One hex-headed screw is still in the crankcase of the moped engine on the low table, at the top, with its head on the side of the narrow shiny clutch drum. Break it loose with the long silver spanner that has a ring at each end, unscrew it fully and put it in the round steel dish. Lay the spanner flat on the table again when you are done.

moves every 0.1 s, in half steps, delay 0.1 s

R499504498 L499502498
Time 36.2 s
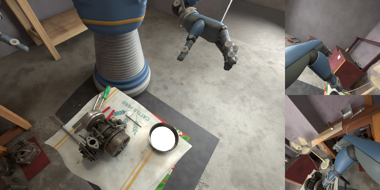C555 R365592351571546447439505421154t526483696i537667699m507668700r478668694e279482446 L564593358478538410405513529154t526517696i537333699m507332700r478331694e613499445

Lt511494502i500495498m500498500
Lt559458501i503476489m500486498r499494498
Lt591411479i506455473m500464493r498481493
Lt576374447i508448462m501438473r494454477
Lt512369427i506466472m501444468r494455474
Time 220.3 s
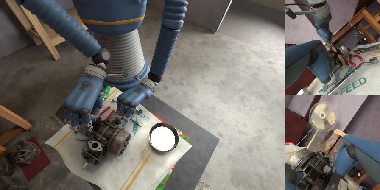C555 R444644302485587452475450417000t537570629i532576698m510570620r482564607e393522383 L474670325464570438547570553000t537430629i531419699m510430619r482435606e534546402

R510536520
R518524532
R519508534i500501500
R521506537
R522508538i500498500
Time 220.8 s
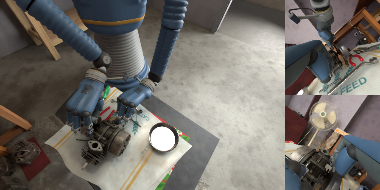C555 R445648304485586451475449418000t537570629i531581699m510570620r482564607e394526384 L474670325464570438548570553000t537430629i531419699m510430619r482435606e534546402

R522508538i500496499
R516498530i501492497
R504482512i501493498
R490474487i502489497
R474472457i500498500
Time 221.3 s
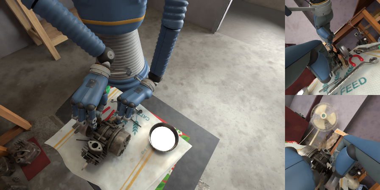C555 R448647310486586451475449417000t537571629i532578699m510570620r482564607e396525384 L474670325464570438547570553000t537430629i531419699m510430619r482435606e534546402

R468492443
R468512443i500501500
R482532468
R496542495e507536505
R510536520
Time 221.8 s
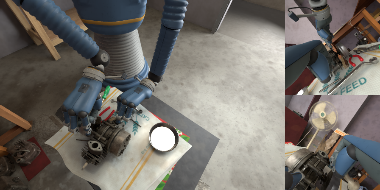C555 R443645301485587452475450417000t537570629i532577698m510570620r482564607e393523383 L474670325464570438547570553000t537430629i531419699m510430619r482435606e534545402

R519524534
R519508534
R520506535i500499500
R521508537
R522508538i501494498
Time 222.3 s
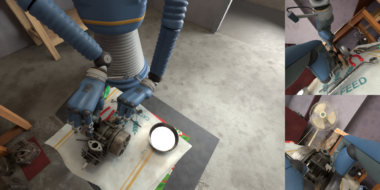C555 R445648305485586451475449418000t537570629i531583700m510570620r482564607e394526384 L474670325464570438548570553000t537430629i531419699m510430619r482435606e534546402

R516496530i501491497
R505482513i501491497
R490476487i501494498
R474472457i500499500
R467492445i500501500
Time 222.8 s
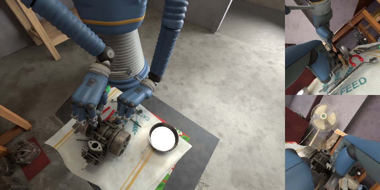C555 R448645309486586451475449418000t537570629i532576698m510570620r482564607e395523384 L474670325464570438547570553000t537430629i531419699m510430619r482435606e534546402

R468512443
R482532468i500499500
R496542495i500499500
R510536520i500500501
R518524532e517524505
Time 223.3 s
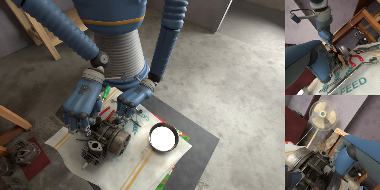C555 R443647301485587453475450417000t537571629i532576698m510570620r482564607e393524383 L474670325464570438547570553000t537430629i531419699m510430619r482435606e534545402

R520510535
R520504535i500501500
R520504535i500496499
R520504535i501491498
R514492527
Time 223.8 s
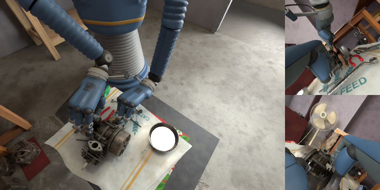C555 R446648307485586451475449418000t537571629i530590702m510570620r482564607e395526384 L474670325464570438548570553000t537430629i531419699m510430619r482435606e534546402

R507480515i502488497
R489474486i502487496
R475474456i501496499
R468492443i500499500
R468510443i500501500
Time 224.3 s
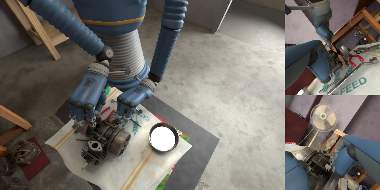C555 R447644308486586451475449417000t537570629i532576698m510570620r482564607e394522383 L474670325464570438547570553000t537430629i531419699m510430619r482435606e534546402

R478514462
hold
Ri500499500
hold
Ri500500501
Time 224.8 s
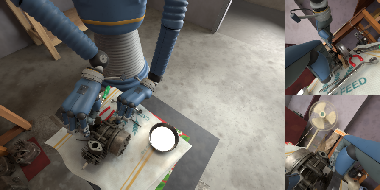C555 R443645300486587452475450417000t537571629i532577698m510570620r482564607e392523383 L474670325464570438547570553000t537430629i531419699m510430619r482435606e534545402

hold
R501514502
R502528506
R510536515
R514530527
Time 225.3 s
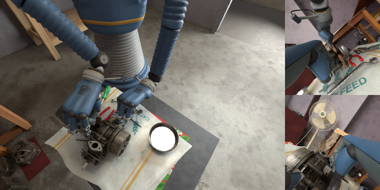C555 R443647301486587452475450417000t537570629i532577698m510570620r482564607e393524383 L474670325464570438547570553000t537430629i531419699m510430619r482435606e534546402

R519516534
R519504534e510502503
R520504535
R521506537i501494498
R519502534i501492498
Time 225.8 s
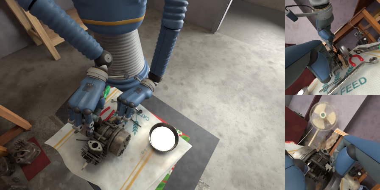C555 R446648306485586451475449418000t537571629i531583700m510570620r482564607e395526384 L474670325464570438548570553000t537430629i531419699m510430619r482435606e534546402

R511490524i501491497
R497478500i501491497
R483474472
R469482448
R467502442i500501500
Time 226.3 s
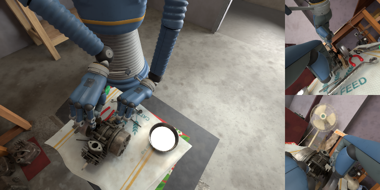C555 R447644307486586451475449417000t537571629i532574697m510570620r482564607e395523383 L474670325464570438547570553000t537430629i531419699m510430619r482435606e534546402

R474522454
R490536480i500499500
R503540508i499503501
R514530527i500502501
R517516535
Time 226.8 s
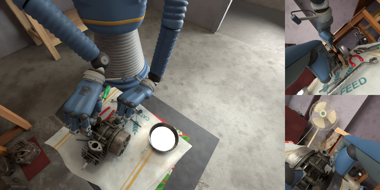C555 R444648302486587452475450417000t537571629i532576698m510570620r482564607e393525384 L474670325464570438547570553000t537430629i531419699m510430619r482435606e534545402

R519504534i500499500
R519504534i501494498e511504501
R520506535
R519502534i501490497
R511490524i501490497
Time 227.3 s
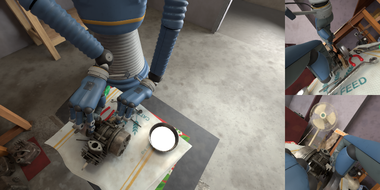C555 R447647308486586451475449418000t537571629i531581700m510570620r482564607e395526384 L474670325464570438548570553000t537430629i531419699m510430619r482435606e534546402

R498478501i501491497
R481470469i500498499
R470482449i500501500
R467502442i500501500
R475522456i500501501
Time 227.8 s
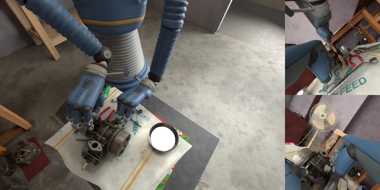C555 R445644305485586452475450417000t537571629i532575698m510570620r482564607e393522383 L474670325464570438547570553000t537430629i531419699m510430619r482435606e534546402

R487538480i500499500
R503540508i500500501
R514530527i500499500
R519516534i500501500
R519504534i500498500
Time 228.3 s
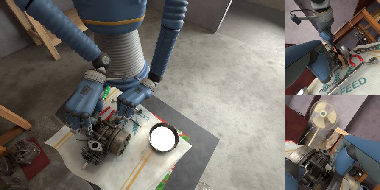C555 R444649303486586452475450417000t537571629i531579699m510570620r482564607e394526384 L474670325464570438547570553000t537430629i531419699m510430619r482435606e534546402

R520506535
R521508537i501494498
R519502534i501492498
R511488524i501492498e499486498
R497476500i501491497
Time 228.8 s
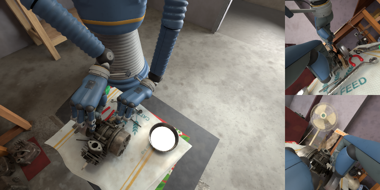C555 R448647309486586451475449418000t537571629i531584700m510570620r482564607e396525384 L474670325464570438547570553000t537430629i531419699m510430619r482435606e534546402

R482472471i501492498
R470482449i500498499
R467504442i500501500
R474522454
R487538480
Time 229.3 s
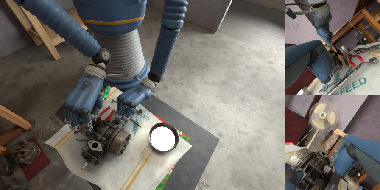C555 R444644302485587452475450417000t537570629i532576698m510570620r482564607e392522383 L474670325464570438548570553000t537430629i531419699m510430619r482435606e534546402

R503540508
R515532529
R517516535
R517506535i500501500
R520506535i500499500
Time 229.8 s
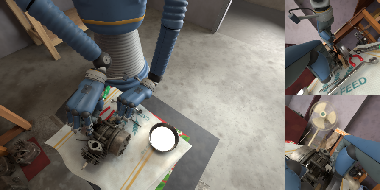C555 R445648304485586451475449418000t537570629i531580699m510570620r482564607e394526384 L474670325464570438548570553000t537430629i531419699m510430619r482435606e534546402

R522508538
R520502535i501494498
R513488526i501491497
R497478500i501491497
R481472469i500497499
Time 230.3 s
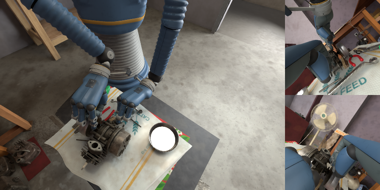C555 R448647310486586451475449417000t537570629i532577698m510570620r482564607e396525384 L474670325464570438547570553000t537430629i531419700m510430619r482435606e534546402

R470482449i500501500e478482494
R467502442e475500497
R475522456e490518500
R487538480e505532503
R503540508 Li501507497
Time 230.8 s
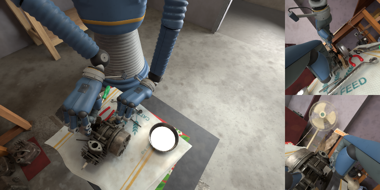C555 R443645301485587453475450417000t537570629i532576698m510570620r482564607e392523383 L474670325464570438547570553000t537430629i531419700m510430619r482435606e534545402

R514530527
R517516535
R517506535i500501500
R521506537
R522508538i501495499
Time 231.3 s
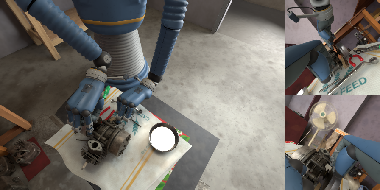C555 R445648305485586451475449418000t537570629i531582700m510570620r482564607e394526384 L474670325464570438548570553000t537430629i531419699m510430619r482435606e534546402

R521502537
R513490526i501493498
R500478500i501492497
R483474472i501494498
R470482449i500499500
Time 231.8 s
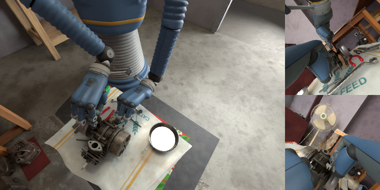C555 R448645309486586451475449418000t537570629i532576698m510570620r482564607e395524384 L474670325464570438547570553000t537430629i531419700m510430619r482435606e534546402

R464502442i500501500
R472512451
R481514469
Ri500499500
Ri500500501
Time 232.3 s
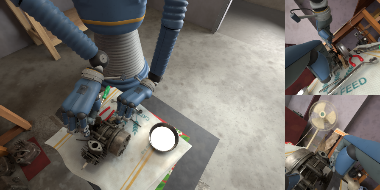C555 R443645300485587452475450417000t537571629i532577698m510570620r482564607e392523383 L474670325464570438547570553000t537430629i531419699m510430619r482435606e534545402

hold
hold
R504526505
R507546512e513540507
R515544526
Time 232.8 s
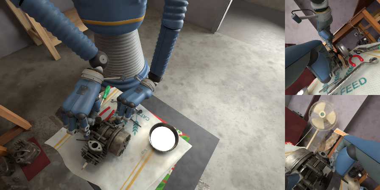C555 R443646300486587452475450417000t537570629i532577698m510570620r482564607e392523383 L474670325464570438547570553000t537430629i531419699m510430619r482435606e534545402

R519524534
R521502537
R521498537
R524498537i500494498
R524502537i501491497
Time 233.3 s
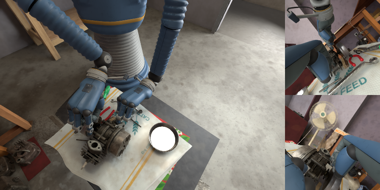C555 R445648305485586451475449418000t537571629i531584701m510570620r482564607e394527384 L474670325464570438548570553000t537430629i531419699m510430619r482435606e534545402

R518494529504500499500i501490497
R505482513i501492497
R489476483i501492498
R473474453i500499500
R466496440i500501500
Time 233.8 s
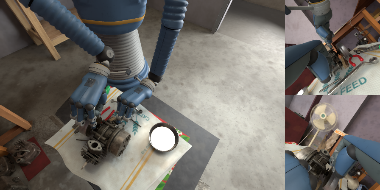C555 R447644308485586452475449417000t537570629i532574697m510570620r482564607e395524384 L474670325464570438547570553000t537430629i531419699m510430619r482435606e534546402

R466520443i500501500
R480540468i500499500
R495550497i500500501
R511538524i500501501
R520518538e514518504
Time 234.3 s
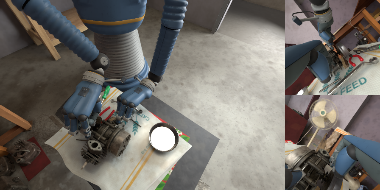C555 R443649301485587453475451417000t537570629i532577698m510570620r482564607e393526384 L474670325464570438548570553000t537430629i531419699m510430619r482435606e534545402

R524502540i500499500
R521498537
R522498534i501494498
R521500537i501491497
R518492529i501490497
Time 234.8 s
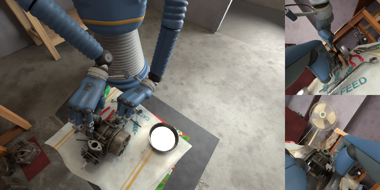C555 R446648307485586451474449418000t537571629i530585701m510570620r482564607e394527384 L474670325464570438548570553000t537430629i531419699m510430619r482435606e534546402

R507480515i502490497
R489476483i501493498
R473474453i500499500
R466498440i500501500
R467522445
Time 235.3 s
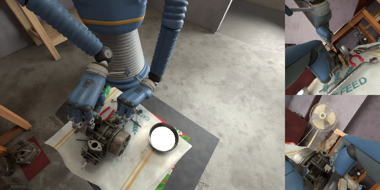C555 R446644306485587452475450417000t537570629i532576698m510570620r482564607e393523383 L474670325464570438547570553000t537430629i531419699m510430619r482435606e534546402

R481540469
R496550498i500501500
R511538524
R520518538
R522502538i499501501
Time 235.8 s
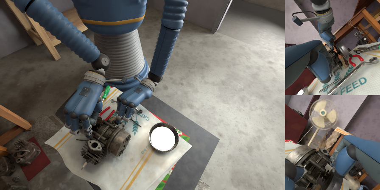C555 R443650302485587452475450417000t537570629i532577698m510570620r482564607e393527384 L474670325464570438548570553000t537430629i531419699m510430619r482435606e534545402

R521498537
R523498536i501494498
R520498535i501494499
R517490528i501492498e504490499
R508476514i502489497
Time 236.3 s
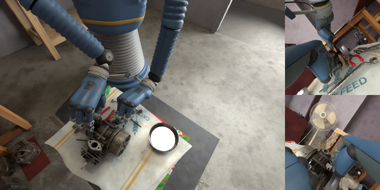C555 R447648308485586451475449418000t537571629i530589702m510570620r482564607e395526384 L474670325464570438548570553000t537430629i531419699m510430619r482435606e534545402

R489472483i502489497
R474476454i501492498
R466500440i500498499
R467522445
R480540468i500499500
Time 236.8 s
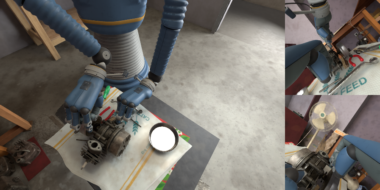C555 R444644303485587453475450417000t537571629i532575698m510570620r482564607e392522383 L474670325464570438547570553000t537430629i531419699m510430619r482435606e534546402

R496548498i500500501
R511538524i500501501 L499530508
R520520538
R522504538
R520498535
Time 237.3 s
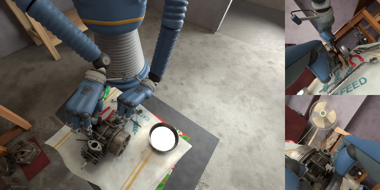C555 R444650304485586452475450417000t537571629i531582700m510570620r482564607e393527384 L474670325464570438548570553000t537430629i531419699m510430619r482435606e534545402

R520498535i500496499
R520498535
R517488528i501491497
R508474514i502487497e499480496 L496530508
R490472485i502489497
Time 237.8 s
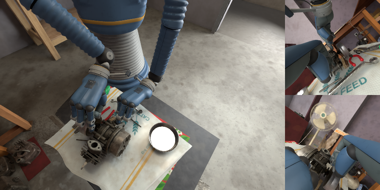C555 R448647310486586452475450417000t537571629i531582700m510570620r482564607e395525384 L474670325464570438547570553000t537430629i531419699m510430619r482435606e534546402

R473476453i501493498 L498530507
R466500440i500498500
R467522445
R481540469i500501500
R496548498
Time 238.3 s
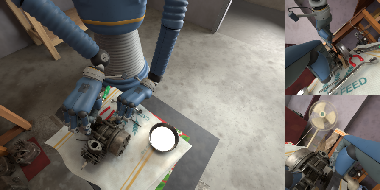C555 R443646301485587453475451417000t537570629i532577698m510570620r482564607e392523383 L474670325464570438547570553000t537430629i531419699m510430619r482435606e534545402

R511538524 L499530508
R520520538
R522502538
R521498537
R521500537i500497499
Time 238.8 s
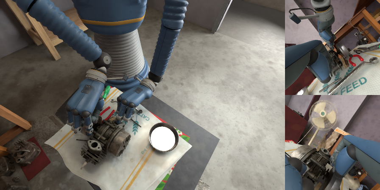C555 R444649305485586451474449418000t537570629i531582700m510570620r482564607e394527384 L474670325464570438548570553000t537430629i531419699m510430619r482435606e534545402

R522502538i501493498
R519492531i501491497 L496530508
R507482515i501491497e498480497
R488472481e488478494
R473474453i500500501
